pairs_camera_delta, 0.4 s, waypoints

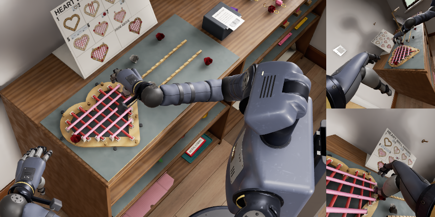R -159 -80 1877, -30 22 93, -51 -86 4, 40, tips 15 19 125, 23 74 126, 7 74 125, -10 40 66, -22 39 60. L -345 186 1508, 3 18 98, -10 98 -18, 96, tips 15 12 123, 21 -106 124, 4 -106 125, -13 -107 122, -28 -104 102. Camera 1621, 5 -56 -83

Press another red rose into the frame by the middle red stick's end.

R: position x=+77 y=-102 z=+74 rotation rx=+1.4 ry=-1.4 rz=-0.2 grip=-1 thumb thumb_x=+0 thumb_y=+0 thumb_z=+0 index index_x=+0 index_y=+0 index_z=+0 middle middle_x=+0 middle_y=+0 middle_z=+1 ring ring_x=+0 ring_y=+0 ring_z=+0 little little_x=+0 little_y=+0 little_z=+0 | L: position x=+0 y=+0 z=+0
